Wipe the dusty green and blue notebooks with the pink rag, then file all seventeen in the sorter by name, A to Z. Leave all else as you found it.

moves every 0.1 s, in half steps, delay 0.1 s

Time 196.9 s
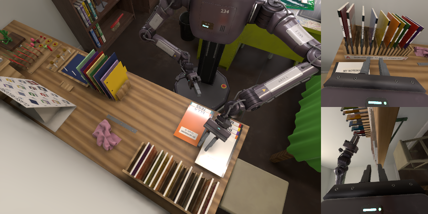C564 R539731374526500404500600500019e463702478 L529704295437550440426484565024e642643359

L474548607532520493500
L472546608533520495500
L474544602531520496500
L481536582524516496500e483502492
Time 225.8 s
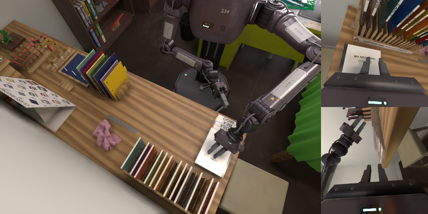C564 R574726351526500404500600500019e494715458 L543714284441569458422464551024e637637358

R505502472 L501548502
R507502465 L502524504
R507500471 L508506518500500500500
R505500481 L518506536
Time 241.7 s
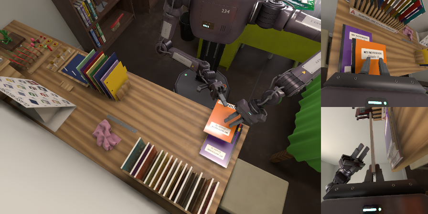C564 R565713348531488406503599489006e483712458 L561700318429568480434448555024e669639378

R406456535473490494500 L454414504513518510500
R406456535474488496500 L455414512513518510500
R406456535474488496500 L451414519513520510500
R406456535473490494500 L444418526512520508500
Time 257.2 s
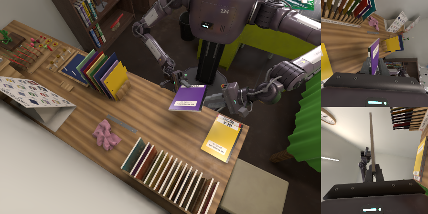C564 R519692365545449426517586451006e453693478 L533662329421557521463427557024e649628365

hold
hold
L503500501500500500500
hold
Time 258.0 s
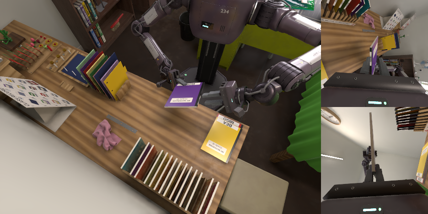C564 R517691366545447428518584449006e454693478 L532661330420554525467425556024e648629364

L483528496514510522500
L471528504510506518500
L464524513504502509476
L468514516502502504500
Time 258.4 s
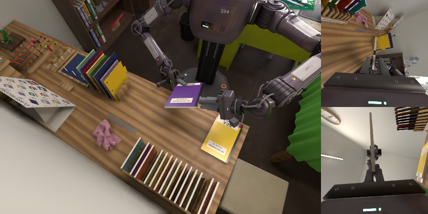C564 R517691366545447428518584450006e454693478 L527667329415540534481416551024e645638361

L475508513
L488504507
hold
hold
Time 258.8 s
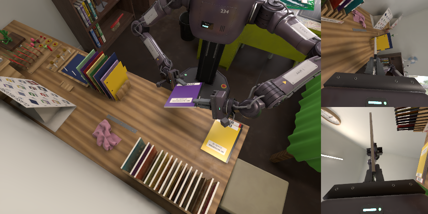C564 R516691366545447428518584449006e454693478 L522669331415539535482415550006e643638360

hold
hold
R501496502500500500513
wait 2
R502498499
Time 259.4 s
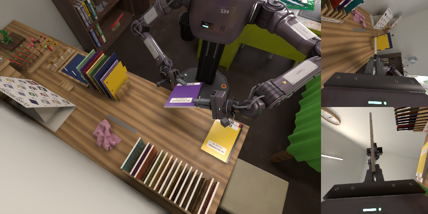C564 R517691366545447428518585450013e453692478 L522669331415539535482415550006e643638360

hold
hold
R504504514 L502492495498498501500
R511514532 L504484483496494500500
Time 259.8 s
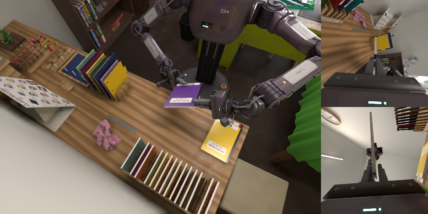C564 R517691366545447428518584449019e454693479 L522669331415539535482416551006e643638360

R523526544503500501500 L497484482488490498500
R537538547505502502500e507506512 L483492490479484496500
R551542528510504502500e515516500 L471498497474478496500
R563544499514508503500e527530486 L469498498474476496500
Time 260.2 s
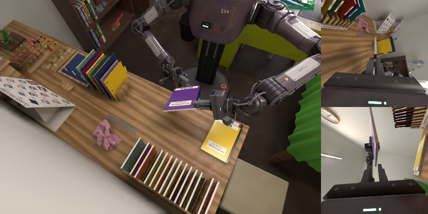C564 R523698374544450425517586452019e455694482 L520667328413545521475423559006e644636361

R570544477519510503500 L469498498474478496500
R574544469521508504500 L469498498472478495500
R572544469522508506500 L469498498472478495500
R573544471522510506500 L471496497474478496500
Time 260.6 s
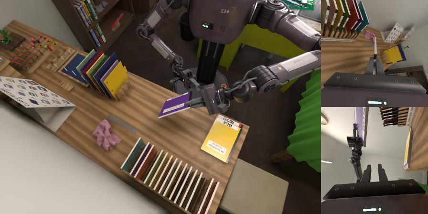C564 R538708369540462416512592464019e464703476 L513667327413550495461438568006e642633360

R573544471522510506500 L471496499474478496500
R570544470522510506500 L471496499474478496500
R570544470521510504500 L471496497472478495500
R573544471521508504500 L469494498472478495500
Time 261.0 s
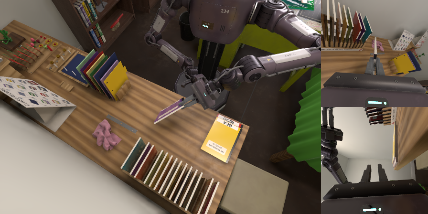C564 R554718362534478409506598479019e478711471 L506667326418549470447454571006e636630358

R571544472521508504500 L470492500474478496500e450480491
R571542472522510506500 L472494501474478496500e447480492
R562538476519508505500 L471494499472478495500e439482494
R547528482514506503500 L471494499472478495500
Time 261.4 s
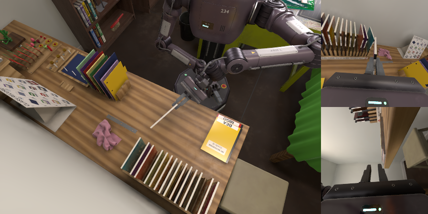C564 R570728355528494404501600494019e494717465 L499666325427544447433471568006e624626357

R528518490510504502500 L471492499472478497500
L472492501472478497500
R501500502 L472492501473478494500
L470492502473478494500
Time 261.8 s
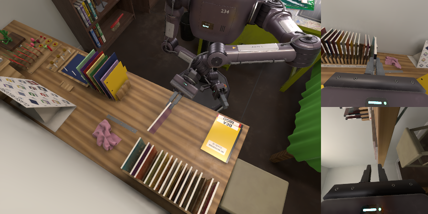C564 R575731353526500403500600500019e499718464 L494665324438534430423486562006e612624357

L475492502475480498500
L482494503481484497500
L491494504488490498500
hold
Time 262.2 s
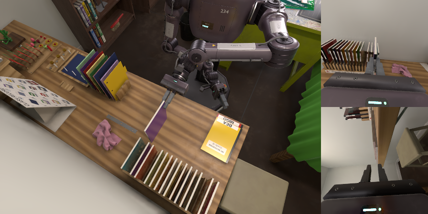C564 R575731353526500403500600500019e498718464 L488664324451522416413500550006e594627359

hold
hold
hold
L488498483
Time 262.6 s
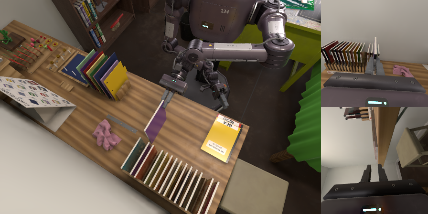C564 R575731353526500404500600500019e498718464 L488664324452521415413500549006e594627359

L473500462498500501500
L457502440
L447504422
L445504417496502502500
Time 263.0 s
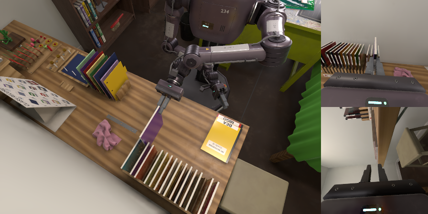C564 R575731353526500404500600500019e498718464 L483664316452521415413500549006e590626360

L448508420
L458518431
L466530445
L472538455496500502500
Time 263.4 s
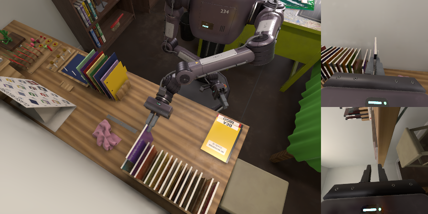C564 R575731353526500403500600500019e498718464 L470669296451520415413500550006e578630365

L479544466
L489552479
L497556493
L500554496498500501500
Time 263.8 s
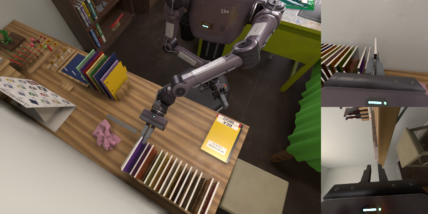C564 R575731353526500404500600500019e498718464 L466679290451519415413500550006e572639367

L501552497500500500510
L501538497502500499504
L499524498
L501514497
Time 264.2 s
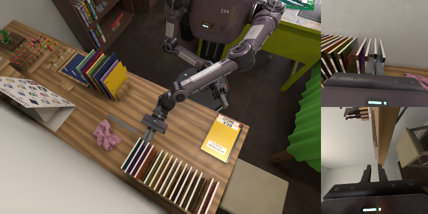C564 R575731353526500404500600500019e498718464 L466688290452520415413500549006e570643368

hold
hold
hold
hold
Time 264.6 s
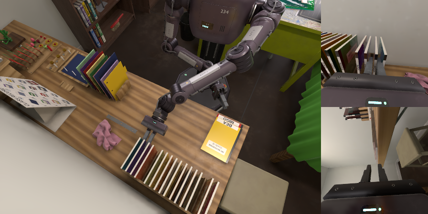C564 R575731353526500404500600500019e498718464 L466690289451520415413500550010e570645368

hold
hold
hold
hold
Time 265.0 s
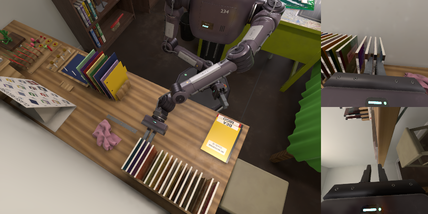C564 R575731353526500404500600500019e498718464 L466690289452520415413500550010e570645368

hold
L503498503
hold
hold
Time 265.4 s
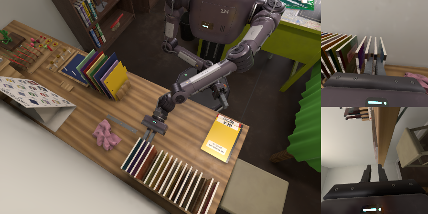C564 R575731353526500404500600500019e498718464 L466690289451520415413500550010e570644368

hold
L510492519e507484495
L524488536500500500514
L544490542504500500500
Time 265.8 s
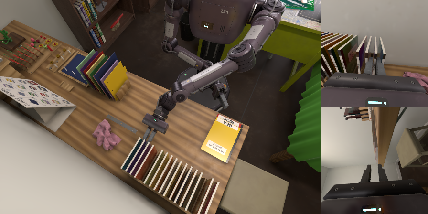C564 R575731353526500404500600500019e498718464 L468689293451520415413500550010e573640366

L563498545509502501500
L581512533515504500500
L594528517522504500500
L597534509523504499500
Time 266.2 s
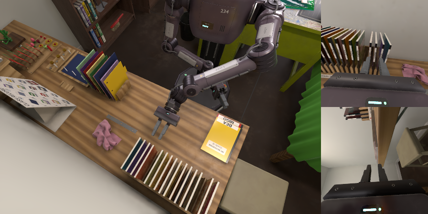C564 R575731353526500404500600500019e498718464 L485692300449529419414495551024e591633358

L598538510523506499500
L600538510525506498500e595484488
L602538509525506498500e593488493
L600536510524504501500e593494499
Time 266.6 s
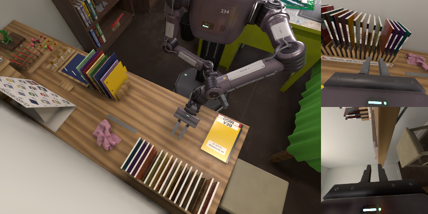C564 R575731353526500404500600500019e498717464 L507700302446544428417486553024e612630355

L599538512524504501500e600508505
L598536510525506498500e602520511
L598536510525506498500e599520519
L598536510523506499500e598530526
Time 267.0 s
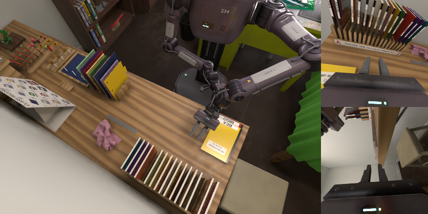C564 R575731353526500404500600500019e498717464 L529708304444557439419476553024e635633358

L596536511523506499500e589528530
L597536513523506499500
L592532513523506499500
L574524510519504498500e552522530
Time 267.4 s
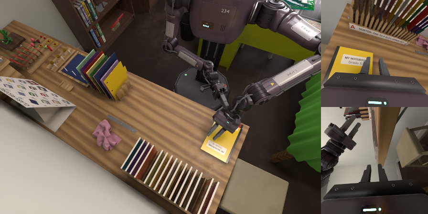C564 R576731353526500404500600500019e498717464 L550716306442566453421467551024e653637365

L553516506513502499500
L526510504
L505502502502500499500
L499498503
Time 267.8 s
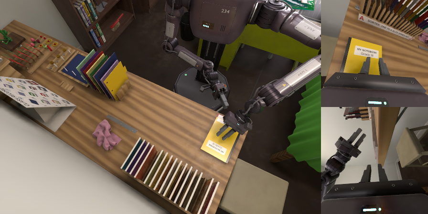C564 R575731353526500404500600500019e498717464 L557719306442569458421464550024e658640369

L499496503500500500500
L499502503
R502500495 L497528503
R504500485 L495552504
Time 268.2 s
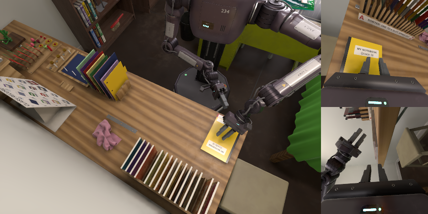C564 R576731352526500404500600500019e499717464 L557721307442569458421464550024e658640368

R506500473 L497546503
R507502466 L500526504
R506502473 L509508520
R506500482 L522506541
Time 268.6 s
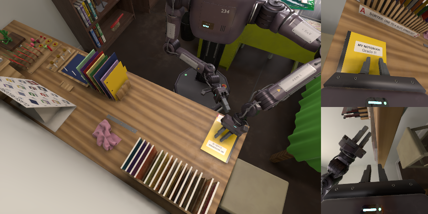C564 R577732346526500404500600500019e502717459 L557728308441569457421464550024e657643368

R502498490 L534506559
R499498498500500500480 L539506572e556512544
R500500500 L537506567e548512542
R501500497 L527506549
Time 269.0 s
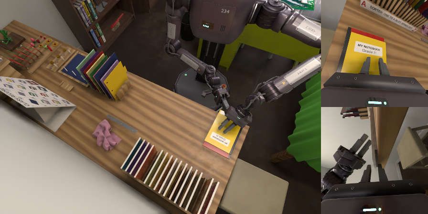C564 R578732344526500404500600500019e503717458 L564728319441569457421464550024e665644374

R500498496 L514506527
hold
L501506508
hold
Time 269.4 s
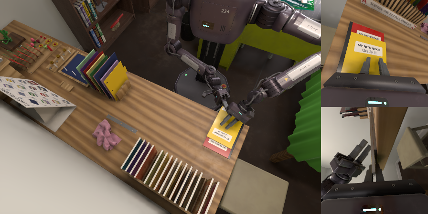C564 R578732343526500404500600500007e503717458 L566728323441569457421464550024e670645379

hold
hold
R498478501 L504468505506504499500
R494456502e485496491 L504430498510506502500
R480442509495498498500 L497408484515512509500
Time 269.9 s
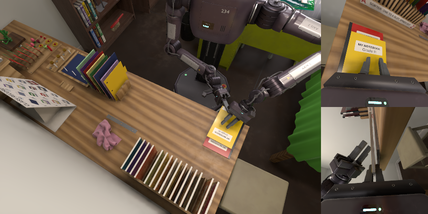C564 R578729343526500403500600500006e503717458 L567723323441570460422463551024e671645380

R461436516488496498500 L488412477520518511500
R434440524481492497500 L472416479520520511500
R415446530476488495500 L456418488515520511500
R406450534473488494500 L453414496514518512500
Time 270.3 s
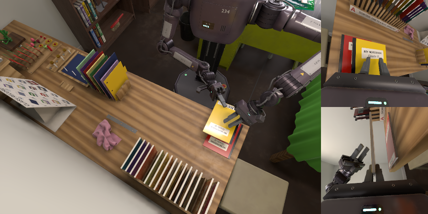C564 R564715348532488406503599489006e485714462 L561703318430568480434449555024e669640378

R406450535473490494500 L453408503514518512500
R408452535474490496500 L455406511513520510500e467468473
R408452535474488496500 L452408516512520508500
R406452535473488494500 L445414524514520507500
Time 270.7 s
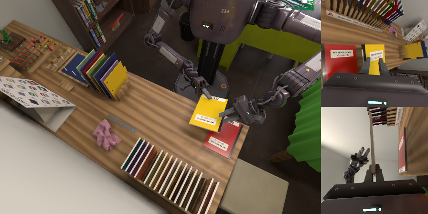C564 R544705356539470413508595471006e467705470 L551682320423564497447438558024e663634373

R405452536473488494500e443454529 L439420530514520507500
R405452536473490494500e450454526 L435424536512520508500
R410454534476490495500e461462525 L436428538512520508500
R427462529481492495500 L449442533513518505500
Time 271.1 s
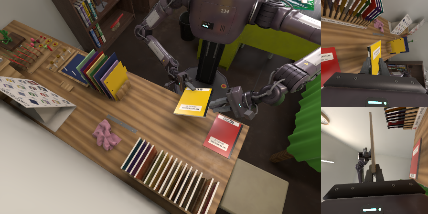C564 R523695363545453424515588455006e455695477 L537666327421559516459430558024e653628367

R448474520486494497500 L464458524510514504500
R474486511491496499500 L484478513506508504500
hold
L503498501
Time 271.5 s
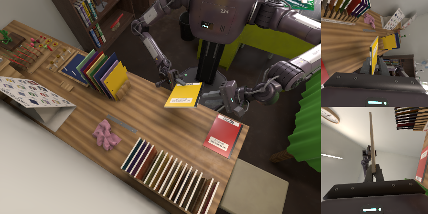C564 R516691366547448429518585450006e453692479 L532660330421556524465426557024e649627365

hold
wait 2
L499500503
L499500503
L499500503
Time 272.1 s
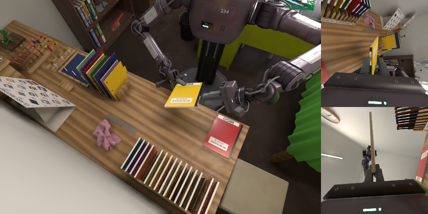C564 R516691366547448428518585450006e453692479 L532660330421556524465426557024e649627365

hold
hold
L496506500504502505500
L493514499507506512500
L488524497512508519500
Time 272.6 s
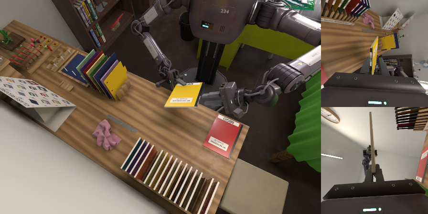C564 R516691366547448429518585450006e453692479 L531662330420553527468424556024e648628364

L483528496514510522500
L472528505510508518500
L465522515504502509476
L466514517502500504500
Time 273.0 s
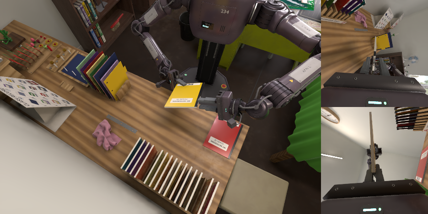C564 R516691366547448428518585450006e453692479 L525668330415539535482416551024e645637361

L476508515
L488504507
hold
hold
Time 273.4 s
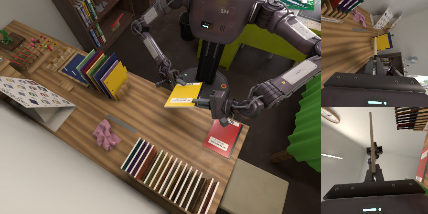C564 R516691366547448429518585450006e453692479 L522670331415539536482415550006e643638360

hold
hold
R499498503
hold
hold
L503498501
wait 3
R499498503499502498513
hold
